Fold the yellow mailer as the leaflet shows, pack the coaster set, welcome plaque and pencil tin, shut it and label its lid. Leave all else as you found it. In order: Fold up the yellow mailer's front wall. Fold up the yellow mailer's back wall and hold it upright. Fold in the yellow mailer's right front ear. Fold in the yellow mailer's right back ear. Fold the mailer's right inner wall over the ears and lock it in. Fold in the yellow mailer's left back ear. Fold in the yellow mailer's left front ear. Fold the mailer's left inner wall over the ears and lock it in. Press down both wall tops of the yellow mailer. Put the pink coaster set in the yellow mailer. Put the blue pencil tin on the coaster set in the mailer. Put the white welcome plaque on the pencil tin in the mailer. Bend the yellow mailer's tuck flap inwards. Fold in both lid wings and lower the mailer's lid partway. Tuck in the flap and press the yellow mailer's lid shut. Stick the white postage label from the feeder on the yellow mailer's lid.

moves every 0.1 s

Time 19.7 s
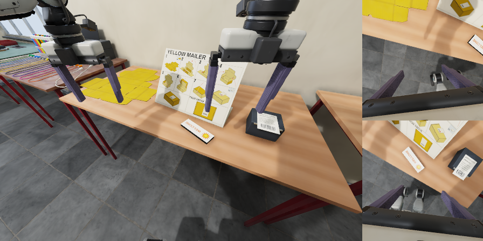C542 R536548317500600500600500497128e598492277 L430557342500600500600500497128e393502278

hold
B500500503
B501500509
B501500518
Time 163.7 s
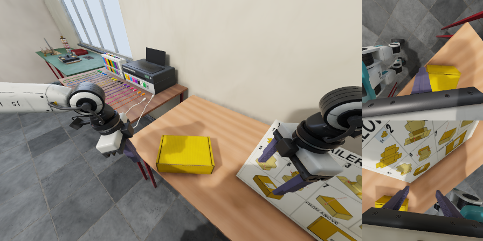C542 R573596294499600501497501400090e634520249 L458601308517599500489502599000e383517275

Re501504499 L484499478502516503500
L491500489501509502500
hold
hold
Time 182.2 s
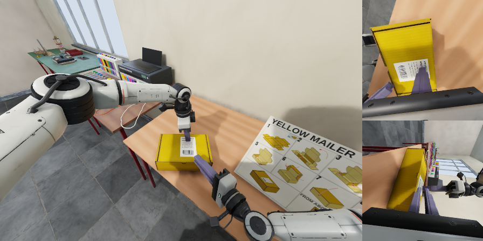C542 R519614320451520585495402520013e622572257 L509619348514599500501500600000e442532305

R541497499 L499493478e489484499
R540497499 L499500479e491489499
R538497500 L500506485
R531497501 L500510493
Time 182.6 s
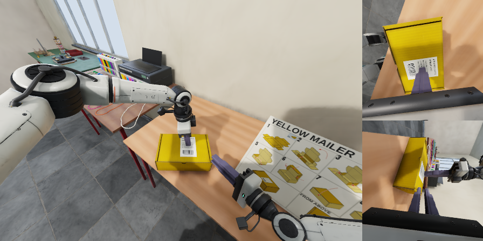C542 R535613320451520585495402520013e632560246 L509618341514599500501499600000e438528305

R522498501 L500511498
R511500500 L500507500
L500504499
L500499499
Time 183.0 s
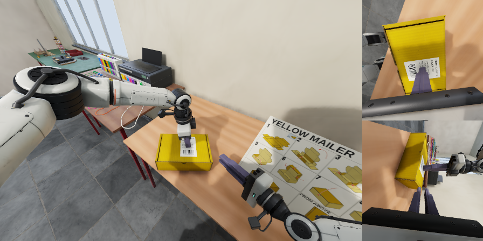C542 R543612320451520585495402520013e635556242 L509620340514599501501499600000e438529305

L500493497
L500490488
L499493478
L499500478
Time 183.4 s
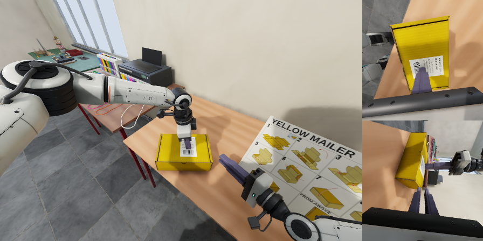C542 R543612320451520585495402520013e634557242 L509617334514599500501500600000e436525304

L500506483
L500510490
L500511497
L500507499
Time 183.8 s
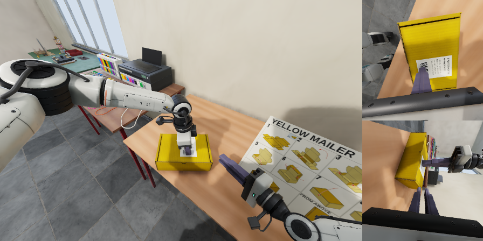C542 R543612320451520585495402520013e634557242 L510620330514599500501499600000e435526304

L499504500
hold
hold
R509496503500500500537 L499494500
R519492505 L498483500499500500540
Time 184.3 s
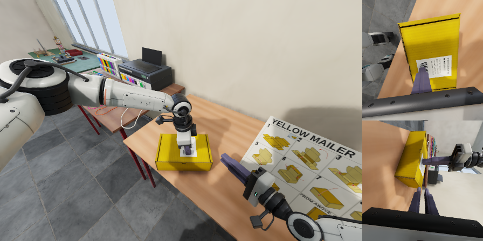C542 R546611321451520585495402520013e635555240 L509618329514599500501500600000e435525304

R528488507 L492470499500500500540
R534485509 L483465498500500500540
R531486509 L470473497500500500540
R522491506 L459484497500500500540e463486489
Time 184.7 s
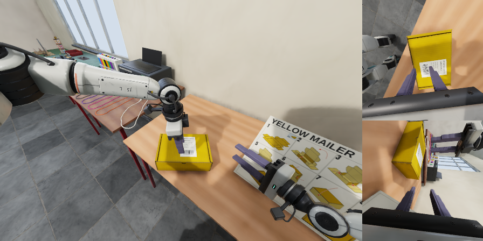C542 R558606324451520585495402520050e638546232 L501607329514599500501500600044e425518301

R511496504 L455490497500500500526e460489486
R504499501 L454491496
L454492496499500501500
L454491496
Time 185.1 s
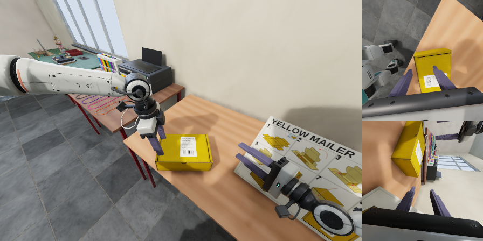C542 R561605325451520585495402520050e639544230 L481603327515599501501499600070e407515294

L454491496
L457492496
L465494497e476498481
L475495498
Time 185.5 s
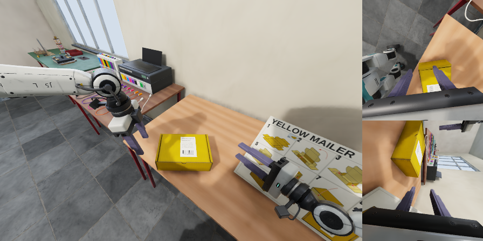C542 R561605325451520585495402520050e639544230 L461599325514599500501500600070e392515284

L488497499
hold
hold
hold
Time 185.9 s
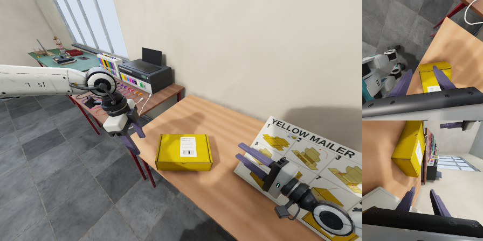C542 R561605325451520585495402520050e639544230 L459598325514599500501500600070e390515282

hold
hold
hold
hold
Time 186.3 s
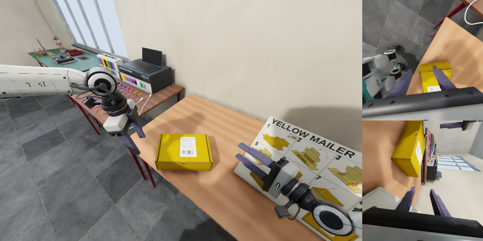C542 R561605325451520585495402520050e639544230 L459598325514599500501500600070e391515282

hold
hold
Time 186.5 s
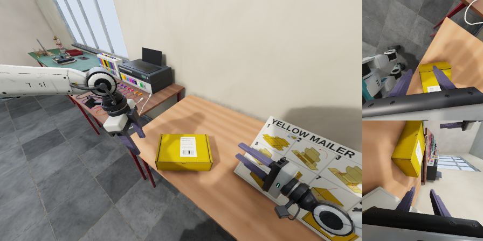C542 R561605325451520585495402520050e639544230 L459598325514599500501500600070e391515282

hold
hold
L499500500
done
